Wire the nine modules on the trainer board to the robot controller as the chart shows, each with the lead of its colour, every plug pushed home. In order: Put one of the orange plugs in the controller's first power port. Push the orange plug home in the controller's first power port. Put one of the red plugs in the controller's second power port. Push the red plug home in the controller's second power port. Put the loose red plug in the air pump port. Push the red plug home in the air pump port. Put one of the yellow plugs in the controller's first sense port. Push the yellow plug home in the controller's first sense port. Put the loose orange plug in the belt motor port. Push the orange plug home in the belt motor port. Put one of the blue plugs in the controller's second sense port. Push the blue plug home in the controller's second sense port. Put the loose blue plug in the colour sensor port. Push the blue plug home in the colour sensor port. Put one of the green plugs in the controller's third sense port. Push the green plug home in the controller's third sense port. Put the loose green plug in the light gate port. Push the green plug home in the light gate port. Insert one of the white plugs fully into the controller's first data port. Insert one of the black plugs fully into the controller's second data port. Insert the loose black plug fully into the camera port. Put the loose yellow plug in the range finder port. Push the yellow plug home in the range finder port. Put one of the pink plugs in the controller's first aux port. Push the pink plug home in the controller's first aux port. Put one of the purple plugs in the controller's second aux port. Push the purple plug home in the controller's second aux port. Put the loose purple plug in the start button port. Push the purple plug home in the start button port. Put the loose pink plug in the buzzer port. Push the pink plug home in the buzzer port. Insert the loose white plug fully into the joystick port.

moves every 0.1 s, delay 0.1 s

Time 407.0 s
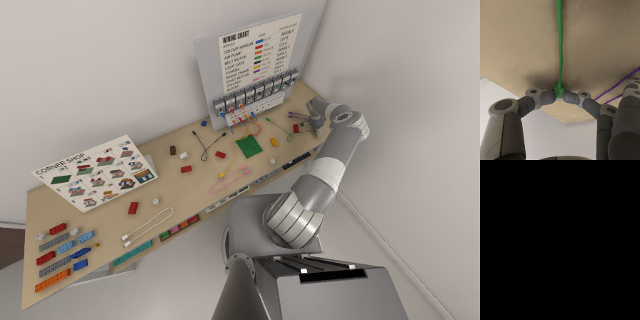C562 R637727432544589509492494600009t500481658i530622659m500514660r470624657e596614343 E496562

Rt500498500m500502500
Rt500496500m500504500r500501499
Rt500495500m500505500r500499501
Rt500494500i500502499m500508500r500501500
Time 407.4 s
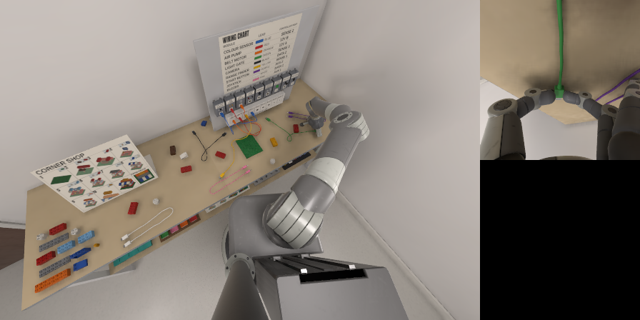C562 R636728432544590509492494600013t500480658i530622660m500516660r470624657e596614343 E496562

Ri500503498
hold
hold
hold
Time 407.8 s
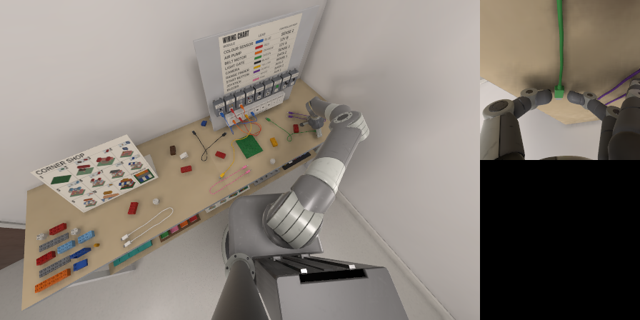C562 R636728432544589509492494600026t500474657i530624658m500523660r470624658e596614343 E496562

Ri500501499
R500499500
R499495500
R497490499i500502498
R495482499
R494474499e504480495
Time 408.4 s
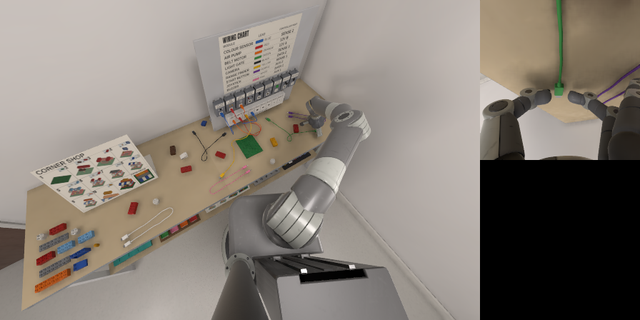C562 R636726432544589509492494600027t500473658i530623659m500524660r470624658e596612342 E496562

R493466499e505476493
R494461497
R498457492500501500500
R502454487
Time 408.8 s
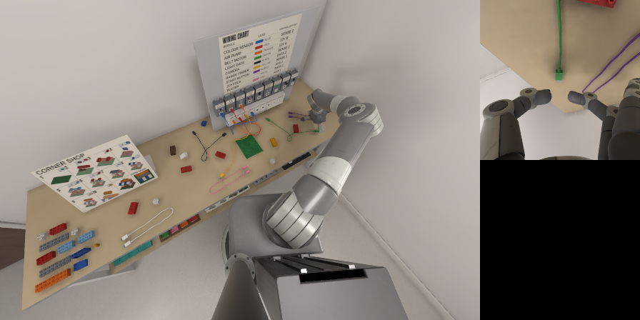C562 R633712431544589509492494599027t500473658i530623659m500524660r470624658e598600339 E496562

R508452481501500501500
R512451477e512461471
R513454477e509466472
R511461481e505472476
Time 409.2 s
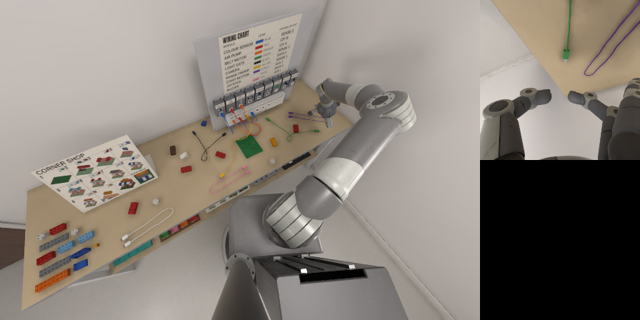C562 R636691423544589511492492599027t500473658i530623659m500524660r470624658e602582329 E496562

R508473486500501500500
R505483491
R503492496
hold
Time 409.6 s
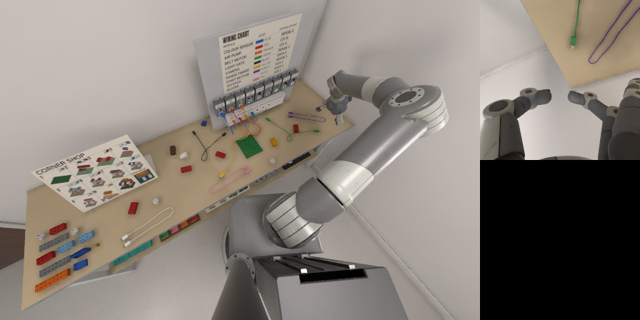C562 R640678417544589511492491599027t500473658i530623659m500524660r470624658e604572321 E496562

hold
hold
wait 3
R500500499
hold
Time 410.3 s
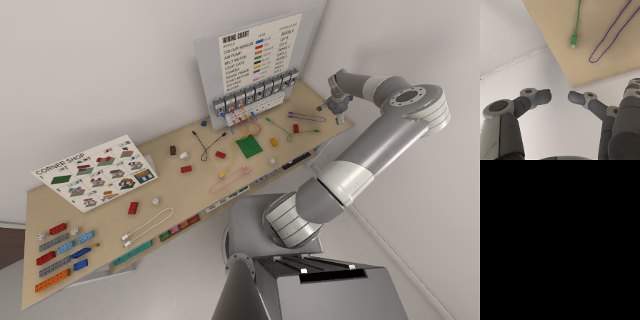C562 R640677417544589511493492599027t500473658i530623659m500524660r470624658e603572321 E496562

hold
hold
B501500496
B504500485
B508500470
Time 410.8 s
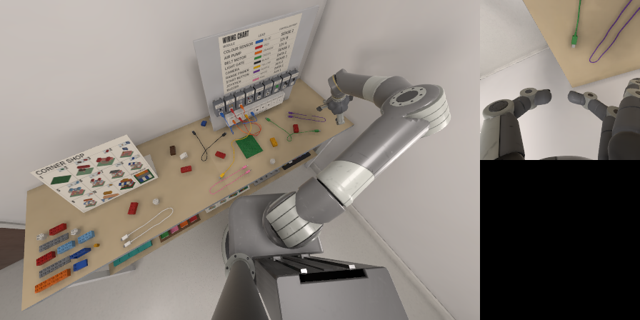C562 R640677417544589511493492599027t500473658i530623659m500524660r470624658e603572321 E496562

R502501500 B511500455
R502501499 B514499444
B516499435
B518499431
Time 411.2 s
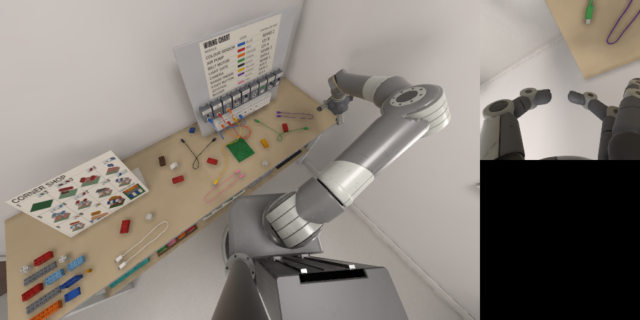C562 R640677416544589510493492599027t500473658i530623659m500524660r470624658e604572321 E496562

R501500500 B518499430
B517499432
B516499439
R499499500 B514499449
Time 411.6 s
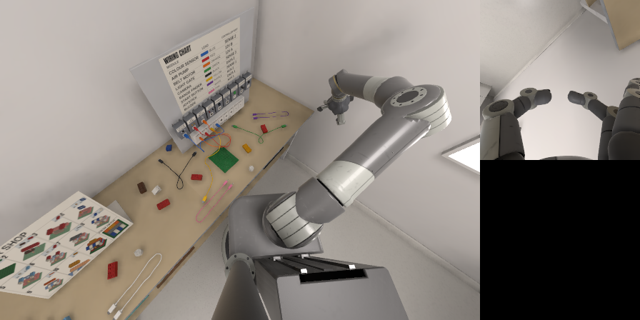C562 R641677416544589510493492599027t500473658i530623659m500524660r470624658e604572320 E496562

B510499461
B506500476
R499499499
R497500501
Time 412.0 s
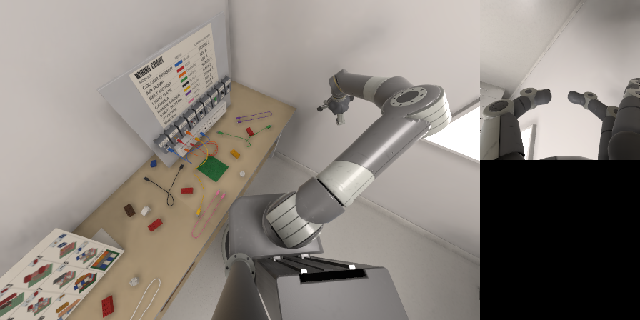C562 R640677416544589511493492599027t500473658i530623659m500524660r470624658e603572320 E496562

hold
R500500500500500500500
hold
hold
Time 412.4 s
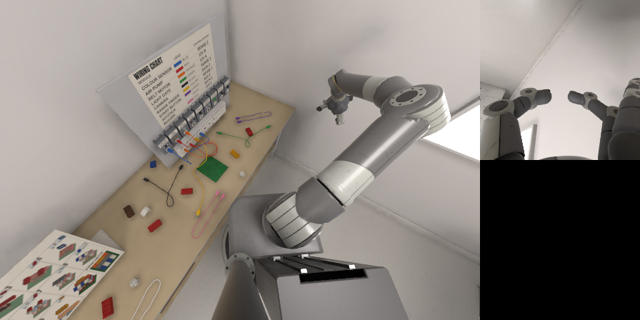C562 R640677416544589511493492599027t500473658i530623659m500524660r470624658e603572321 E496562

R498500500
R492500500500496500500
R484500501500491501500
R471500502500485501500
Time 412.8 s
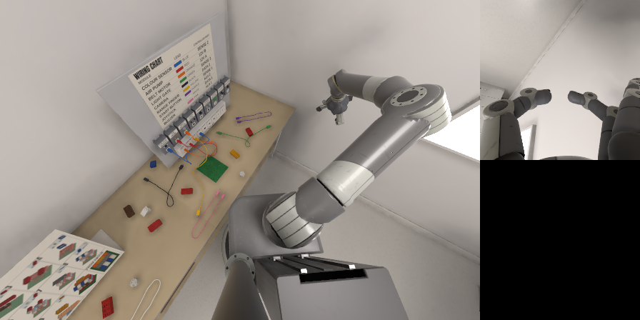C562 R638678416543589512490492599027t500473658i530623659m500524660r470624658e603571320 E496562

R458501502499478501500e501490489
R446502503499472502500e502490488
R439503504499469503500e502491489
R437502504499467503500e501494492
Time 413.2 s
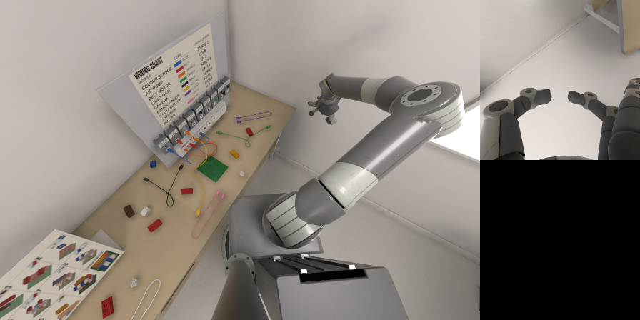C562 R621678418536590524459492591027t500473658i530623659m500524660r470624658e604567316 E496562

R436502504498466502500e502498495
R437503503498467502500e502502499
R436503504498467502500e502505502
R436503504497467502500e502508506
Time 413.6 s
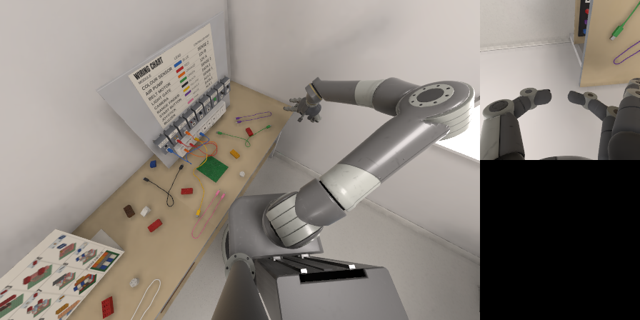C562 R592679420519592535420493560027t500473658i530623659m500524660r470624658e604565314 E496562

R436503504497467502500e501511510
R437504505498467502500e500514514
R436506504499466501500e499517517
R436508504500467501500e497520520
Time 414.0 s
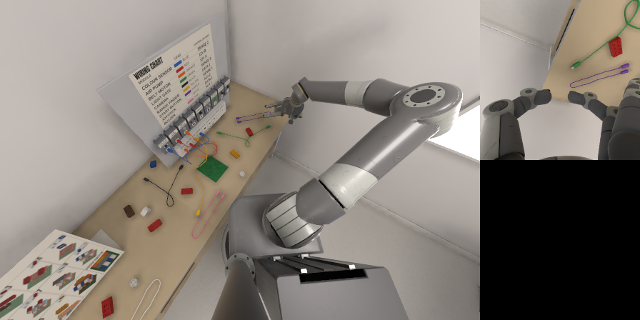C562 R563681421499593536401493514027t500473658i530623659m500524660r470624658e603569319 E496562

R436510504500467501500e494523523
R437512504501467501500e492525525
R436513505502467501500e491529527
R436514504502467502500e487532529
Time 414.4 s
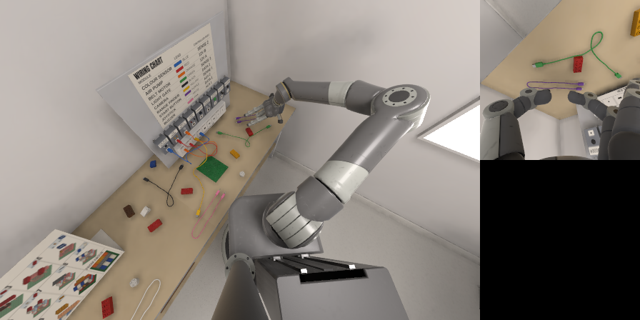C562 R535685423481593531407493463027t500473658i530623659m500524660r470624658e600578329 E496562

R437514504502467502500e483533529
R436513504502467502500e477535531
R436513504502467502500
R436514504502467503500
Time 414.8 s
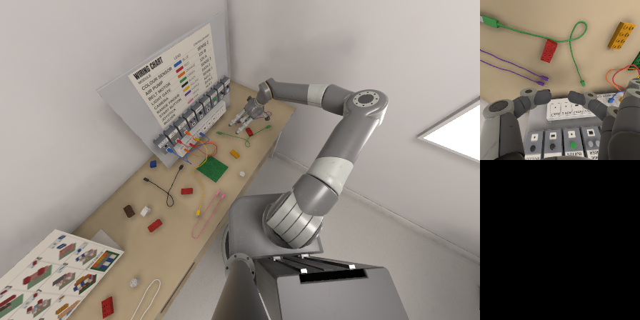C562 R506691424466592519438493422027t500473658i530623659m500524660r470624658e592593342 E496562

R438515504502468503500
R443518504501471502500e455532526
R450521503501476502500e455531522
R463523502501484502500e464526515
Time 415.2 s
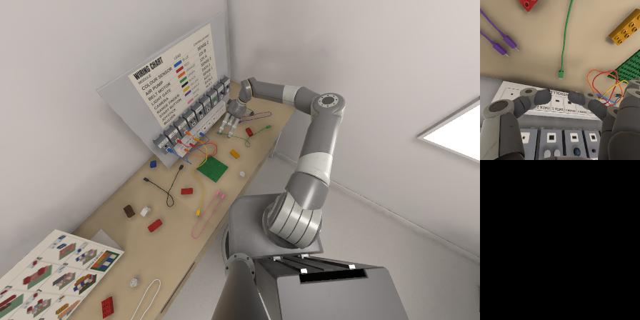C562 R479698425457590501482493402027t500473658i530623659m500524660r470624658e573607356 E496562

R475522501501491501500e475521509
R486517500501496500500
R493512500
R498506501
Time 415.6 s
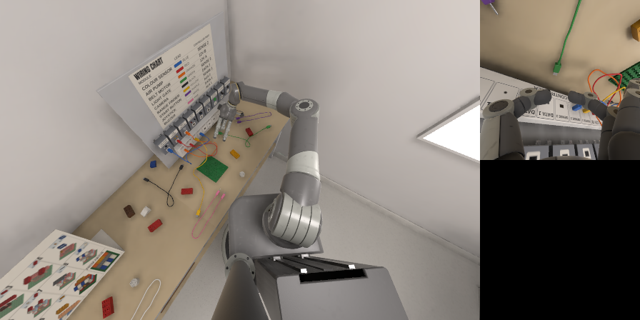C562 R466708426457590494499493400027t500473658i530623659m500524660r470624658e560617360 E496562

R500502500
hold
hold
R500505500
